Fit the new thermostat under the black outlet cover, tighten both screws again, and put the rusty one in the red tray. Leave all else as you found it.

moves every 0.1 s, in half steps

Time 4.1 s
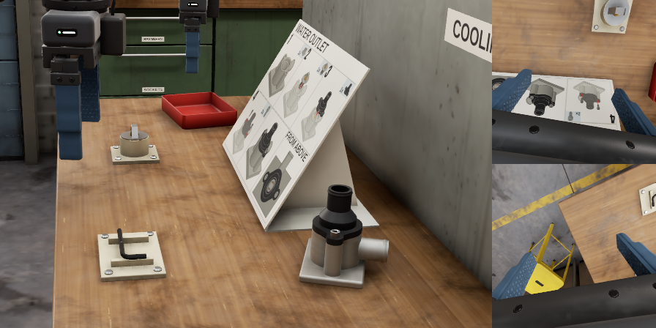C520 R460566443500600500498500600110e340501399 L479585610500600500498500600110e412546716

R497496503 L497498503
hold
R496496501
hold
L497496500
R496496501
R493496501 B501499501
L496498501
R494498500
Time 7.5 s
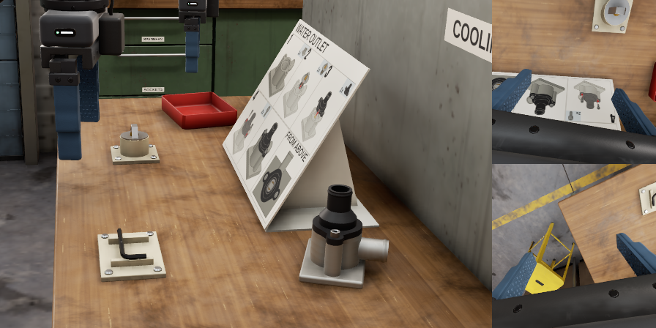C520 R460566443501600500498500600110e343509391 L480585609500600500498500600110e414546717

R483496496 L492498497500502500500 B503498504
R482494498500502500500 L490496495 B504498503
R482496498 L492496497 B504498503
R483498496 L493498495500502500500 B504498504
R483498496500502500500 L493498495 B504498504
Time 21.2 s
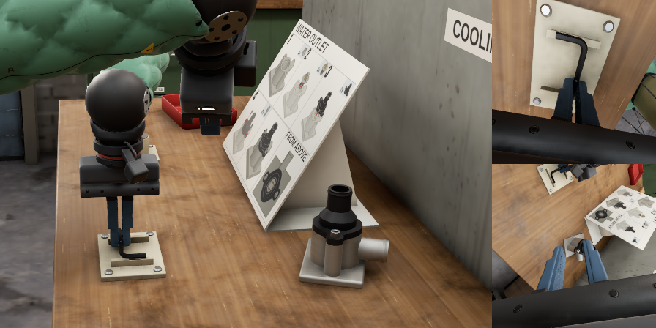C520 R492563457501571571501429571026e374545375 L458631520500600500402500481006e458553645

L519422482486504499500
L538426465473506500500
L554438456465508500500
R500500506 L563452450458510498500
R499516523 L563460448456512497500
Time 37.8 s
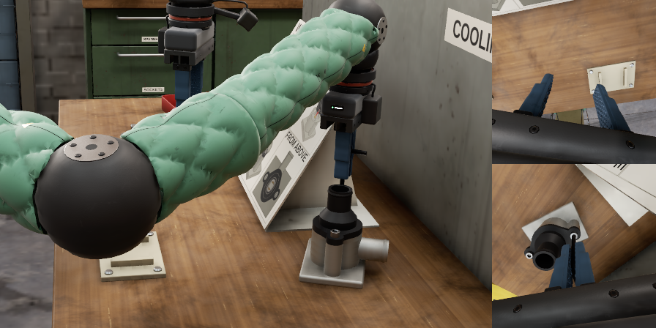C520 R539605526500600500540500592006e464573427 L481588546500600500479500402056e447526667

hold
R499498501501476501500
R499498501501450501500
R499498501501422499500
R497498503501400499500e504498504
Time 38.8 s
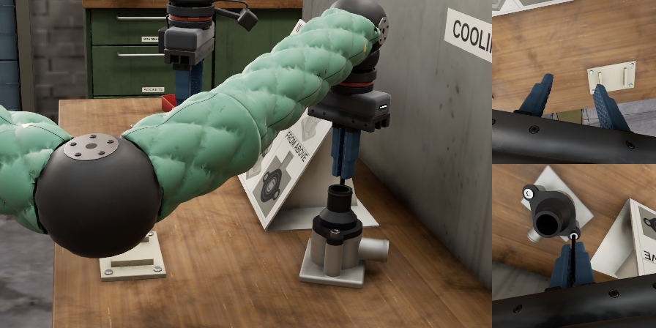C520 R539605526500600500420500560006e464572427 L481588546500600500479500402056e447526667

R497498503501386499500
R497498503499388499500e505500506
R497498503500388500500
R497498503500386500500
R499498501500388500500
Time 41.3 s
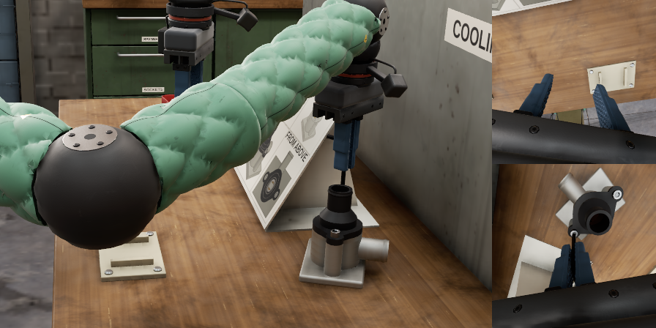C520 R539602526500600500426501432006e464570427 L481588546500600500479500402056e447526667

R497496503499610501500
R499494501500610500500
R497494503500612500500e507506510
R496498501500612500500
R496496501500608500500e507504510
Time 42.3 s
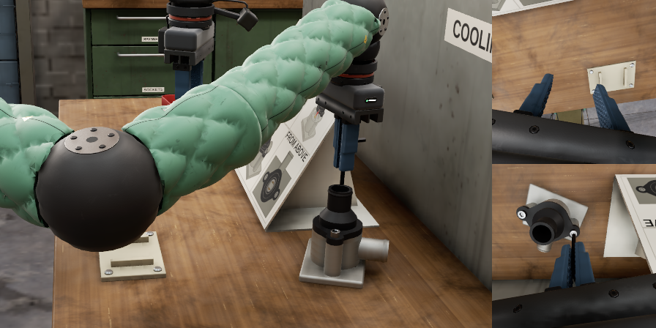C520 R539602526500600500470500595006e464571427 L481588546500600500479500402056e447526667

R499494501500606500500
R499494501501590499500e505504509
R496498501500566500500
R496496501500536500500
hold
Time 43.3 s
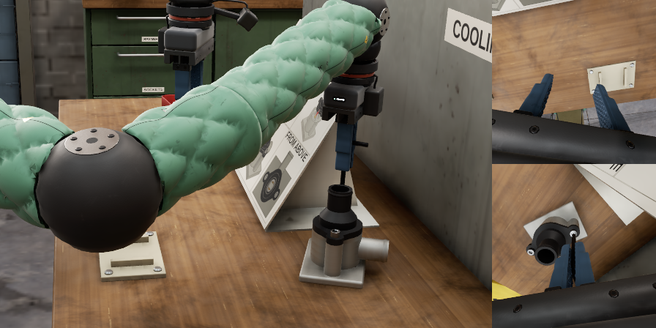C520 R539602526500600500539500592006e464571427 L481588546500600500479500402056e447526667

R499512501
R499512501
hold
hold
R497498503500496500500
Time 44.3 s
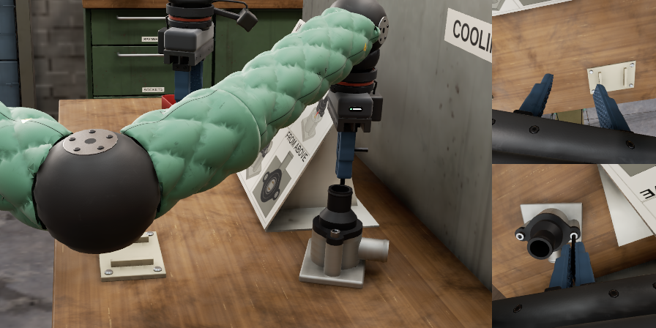C520 R539605526500600500488500599006e464572427 L481589546500600500479500402056e447527667

R499498501500388500500
R497498503501386499500e504504507
R497498503500388497500
R497498503500386497500
R497498503500390500500e505500506
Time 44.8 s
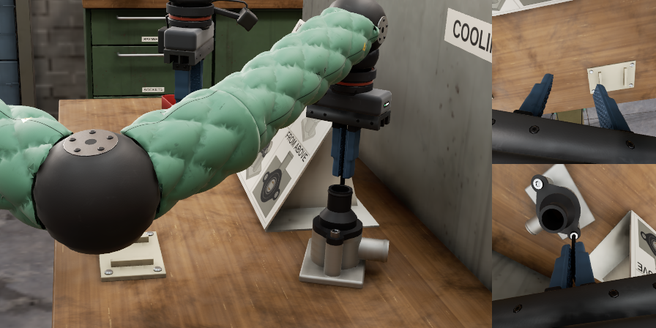C520 R539605526501600500410500543006e464572427 L481588546500600500479500402056e447525667

R499498501500386500500
R499498501500386500500
R499498501500390500500
R499498501500388500500e505504509
R497498503501390499500
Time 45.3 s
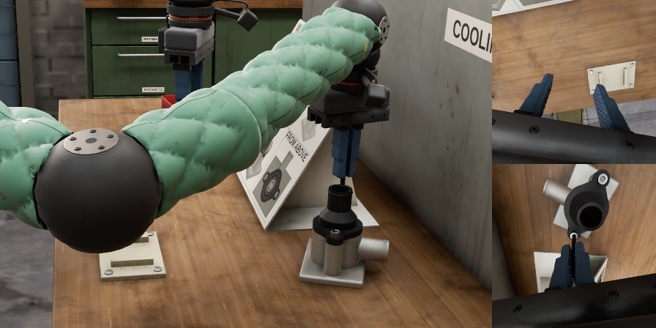C520 R539605526499600500416499445006e464571427 L481588546500600500479500402056e447526667

R497498503500386497500
R499498501500388497500e504500504
R499498501500386500500
R499498501500388500500
R499498501500386500500
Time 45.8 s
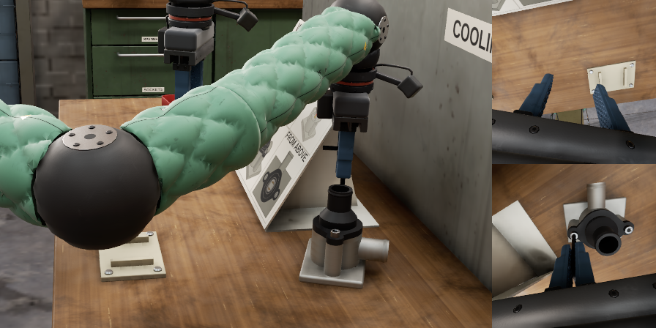C520 R539605526500600500503500400006e464571427 L481588546500600500479500402056e447526667

R499498501501392499500e503500503
R499498501501416499500 Le506508495
R499496501500440497500e504504507 Le506504495
R499490501499470499500
R497484503500500500500
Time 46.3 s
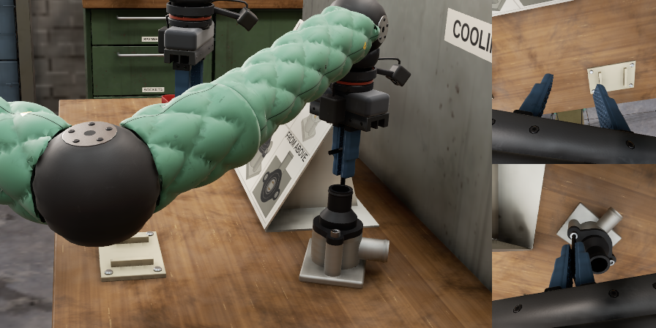C520 R539605526500600499565499424006e464570427 L481589546500600500479500402056e447526667

R497478503501548499500
R497482503501588499500
R496488501500608500500e507504510
R497492500500612500500e507500510 Le506512495
R499494501500610500500e507500507
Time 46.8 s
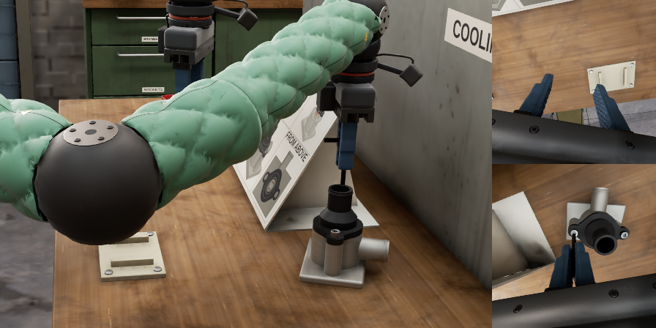C520 R539601526500600500498500400006e464569427 L481588546500600500479500402056e447525667

R499498501500610500500 Le505518493
R499492501500612500500e507508510
R496492501500610500500e508510512
R494502500500612500500e507516510
R499496501500612500500
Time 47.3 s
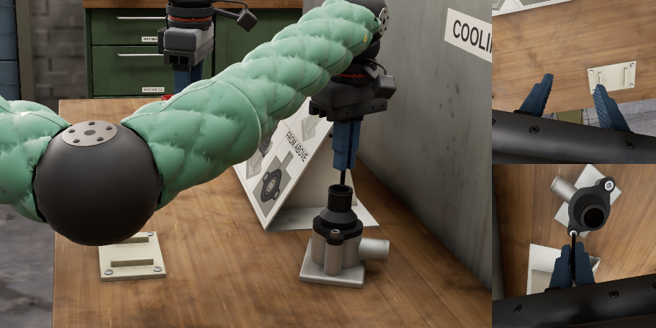C520 R539602526500600500414500448006e464570427 L481589546500600500479500402056e447526667

R497494503500610500500e508506512
R497498503500610500500
R497496503500612500500e507504507
R496498501500610500500
R497496500500610500500
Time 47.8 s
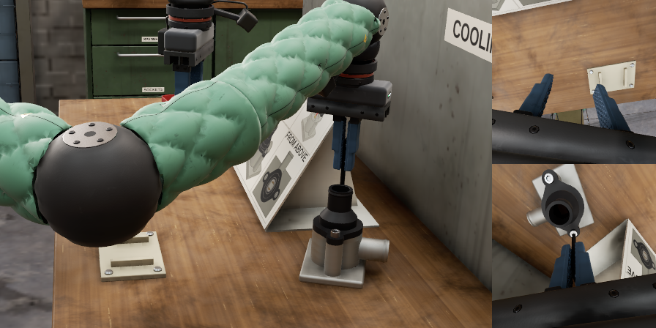C520 R539602526500600500411500545006e464570427 L481589546500600500479500402056e447527667

R499494501500610500500e507504510
R497496503500608500500
R497496503500610500500e507504510
R496498501500612500500
R499496501500608500500e505504506
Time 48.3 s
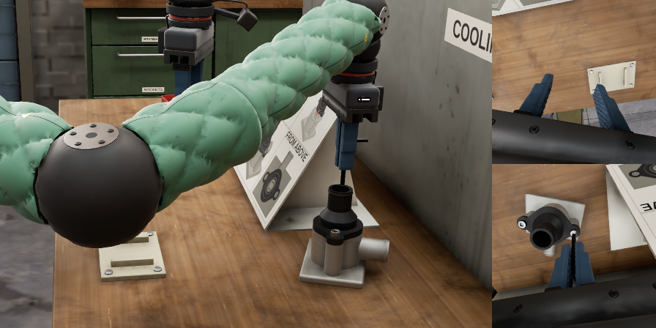C520 R539602526500600500490500599006e464570427 L481588546500600500479500402056e447525667

R497498503500590500500
R499494501500568500500
R499492501501536499500
R496496501501512499500
hold
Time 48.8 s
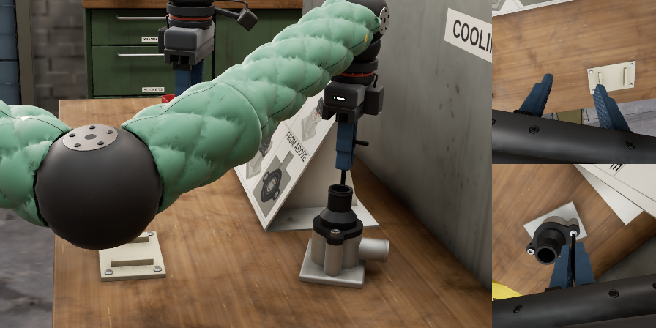C520 R539602526500600500539499592006e464570427 L481588546500600500479500402056e447527667

hold
hold
R499498501
R499502501
R497508500
R496512501
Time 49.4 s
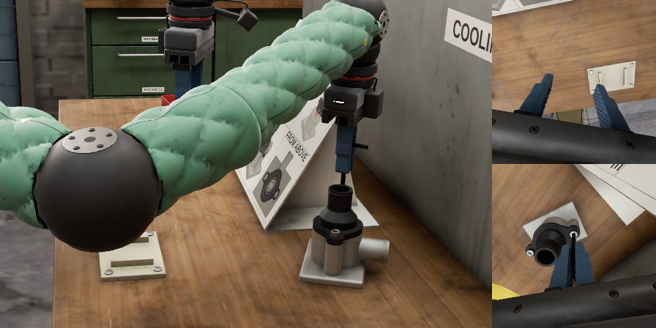C520 R539603526500600500539499592006e464571427 L481588546500600500479500402056e447527667

R497512503
R497506503499500501500
hold
R497498503500500500500
hold
R499498501500496500500
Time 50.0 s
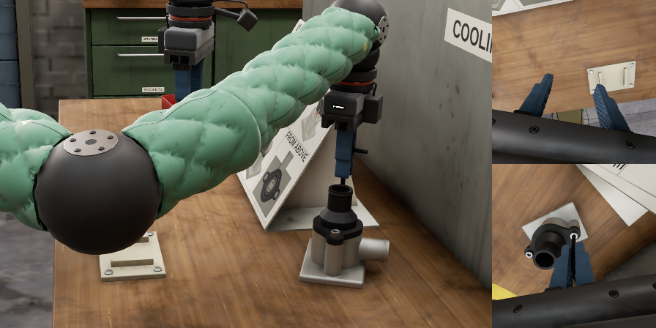C520 R539605526500600500539500592006e464572427 L481588546500600500479500402056e447527667

R499498501500476500500
R499498501500452500500
R499498501500424500500
R499498501500402500500e505504509
R497498503500390500500
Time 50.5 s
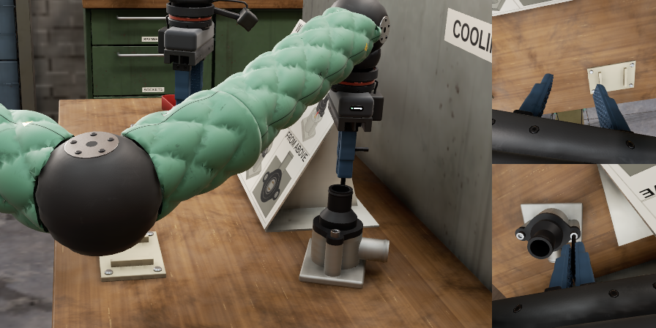C520 R539605526499600500488500599006e464572427 L481588546500600500479500402056e447526667

R497498503501388499500e505500506
R497498503501386499500
R499498501500388500500
R499498501499388499500e507502510
R497498503500388497500
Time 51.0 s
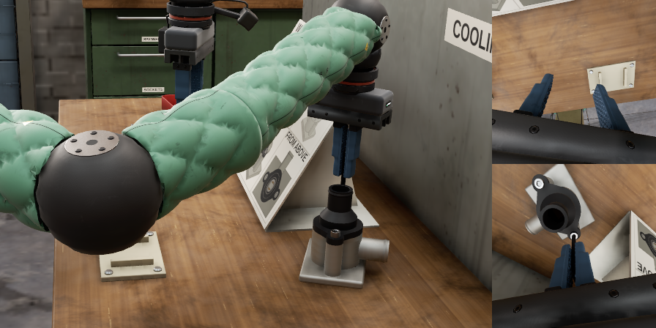C520 R539605526499600500409500542006e464572427 L481588546500600500479500402056e447527667

R497498503501388499500
R497498503500386500500e507502507
R497498503500386500500
R497498503500388500500
R499498501500388500500e504502507
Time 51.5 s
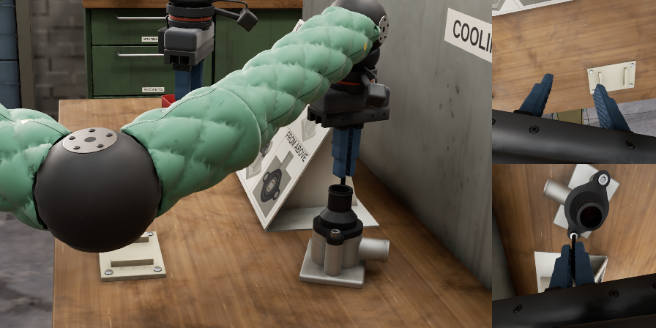C520 R539605526500600500416500445006e464571427 L481588546500600500479500402056e447527667

R497498500500386500500
R496498501501388499500
R496498501500388500500e505506506
R499498501500386500500
R499498501500388500500
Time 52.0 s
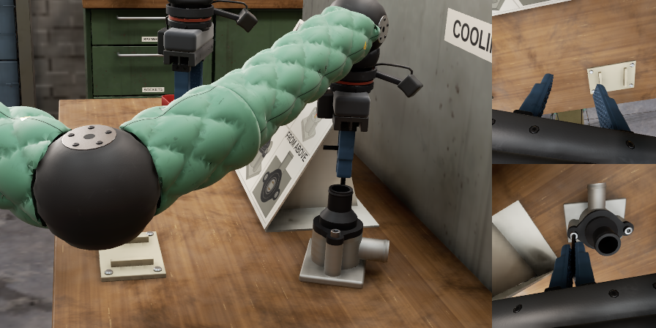C520 R539605526500600500504500400006e464571427 L481589546500600500479500402056e447528667

R499498501500394500500e504502507
R499498501500414500500
R497496503500442500500
R497490503500468497500
R497482503500498500500
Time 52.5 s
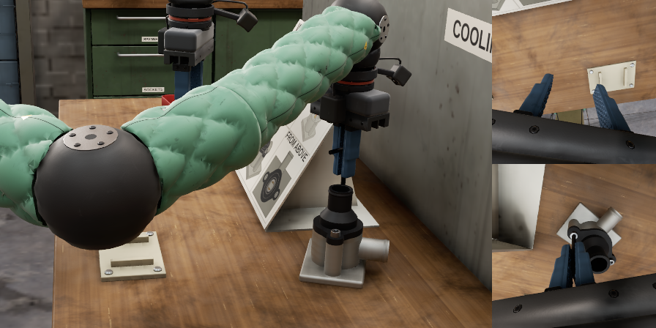C520 R539605526500600500565500424006e464571427 L481588546500600500479500402056e447526667

R499478501500548500500
R497482503500590500500e507496507 Le505510493
R496488501500610500500e504496504
R497490500499612499500
R499494501499610499500
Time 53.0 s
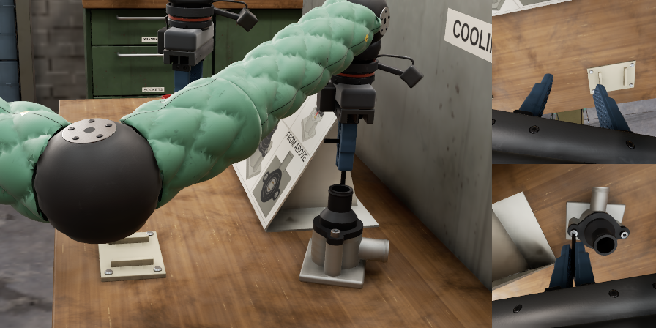C520 R539602526500600500497500400006e464569427 L481589546500600500479500402056e447527667

R497494503500608500500
R496498501500612500500e505506509
R497496500500610500500
R499496501500608500500
R496500501500610500500e507506507
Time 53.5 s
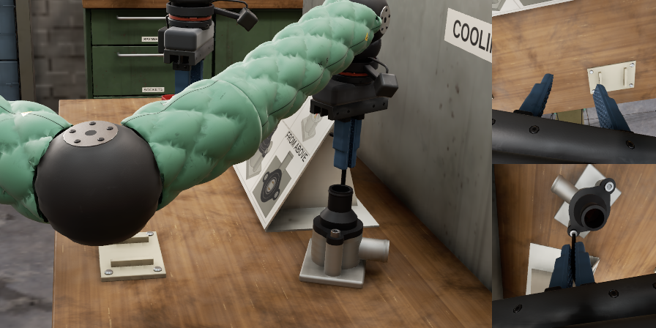C520 R539602526500600500415500447006e464570427 L481589546500600500479500402056e447526667

R497494503499614499500
R499494501499612499500
R497492503500610500500e507506510
R496498501500610500500e505504506
R496498501500610500500
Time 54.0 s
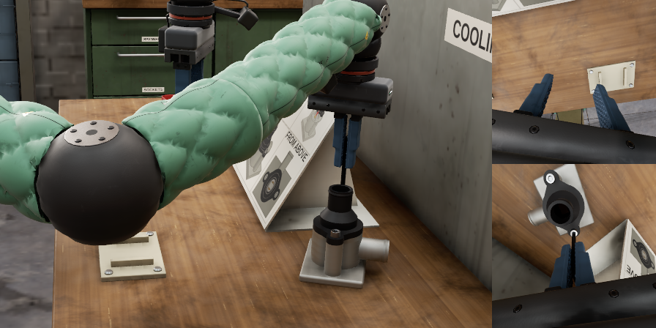C520 R539601526500600500410500544006e464569427 L481588546500600500479500402056e447526667

R499500501500610500500
R500490503501612499500e505502509
R497496503500614500500e505502506
R496496501500610500500
R496500501500606500500
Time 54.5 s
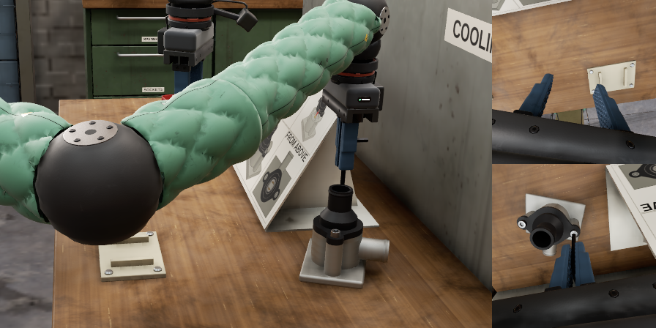C520 R539602526500600500489500599006e464570427 L481589546500600500479500402056e447528667

R499492501501590499500
R497498500500568500500e504502507
R497496500500538500500
R497494503
hold
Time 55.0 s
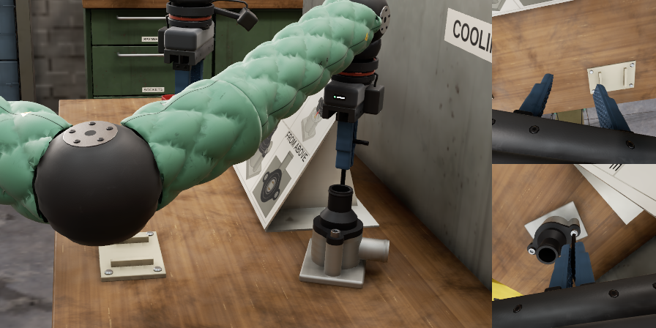C520 R539602526500600500540500592006e464570427 L481589546500600500479500402056e447526667

hold
hold
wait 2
R497494500
hold
hold
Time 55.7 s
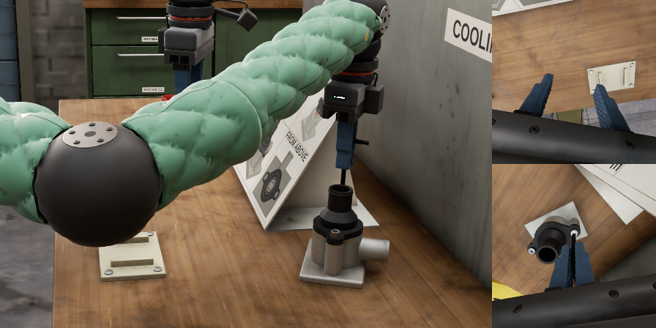C520 R539601526500600500539500592006e464570427 L481588546500600500479500402056e447526667

hold
R497502503
R497508503
R497512503
R499512501
R497506500
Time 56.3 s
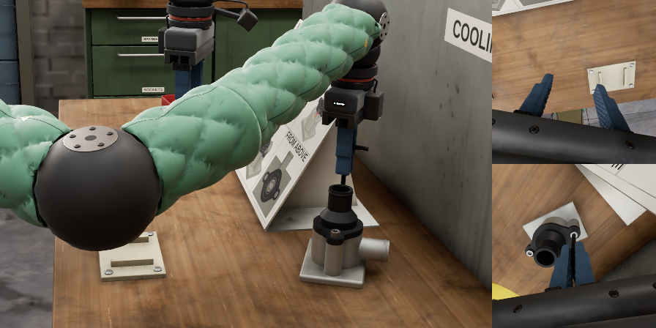C520 R539604526500600500539500592006e464571427 L481588546500600500479500402056e447526667

hold
hold
R497498503497478500500
R499498501497450500500
R499498501500422500500
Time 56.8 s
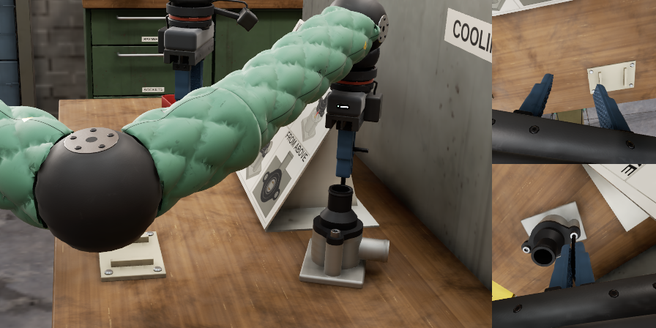C520 R539605526500600499523501597006e464571427 L481588546500600500479500402056e447526667

R497498500500400500500e505502509
R497498500500388500500 Le506512495
R496498501499390501500e505496506
R497498503497390500500
R497496503497388500500
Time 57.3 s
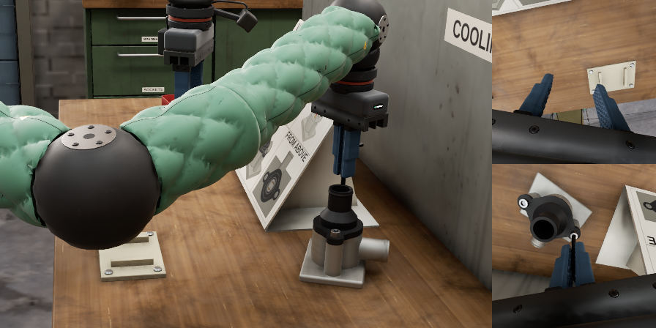C520 R539605526500600500433500575006e464570427 L481588546500600500479500402056e447527667

R497496500500386500500
R497496500500388500500e504502507
R497496500500390500500
R496496501499388499500
R496498501499386499500e507504507
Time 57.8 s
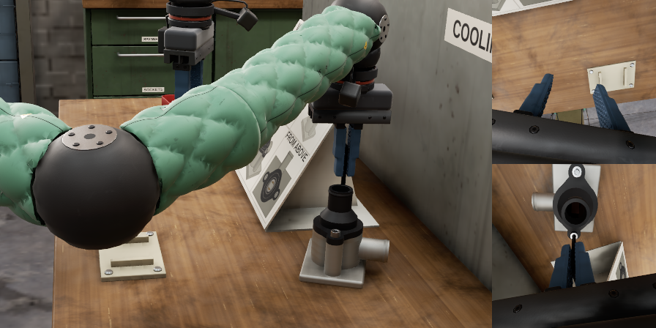C520 R539604526500600500401501483006e463570427 L481588546500600500479500402056e447525667

R496498501499386501500
R497498500499388501500
R497496500499388501500e507504510
R496496501500388500500
R496496501500388500500e507502510
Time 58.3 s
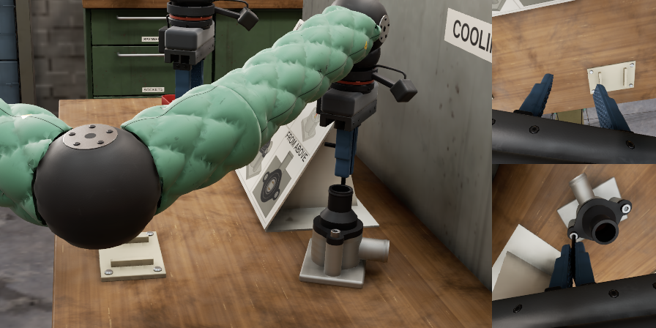C520 R539604526500600500464500407006e464570427 L482588546500600500479500402056e447526667

R496496501500388500500
R497496500499386501500e508500509
R496496501499392501500
R497496500499414501500
R499496501500440500500
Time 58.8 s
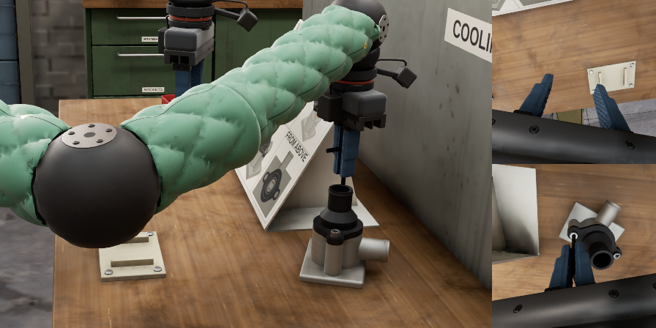C520 R539604526500600500554500416006e464570427 L481588546500600500479500402056e447527667

R499488501500468500500
R497480503499500499500e508496512
R497478503499548499500e508494512
R496486501500588500500e507496507
R496494501500606500500e507504507 Le504522496
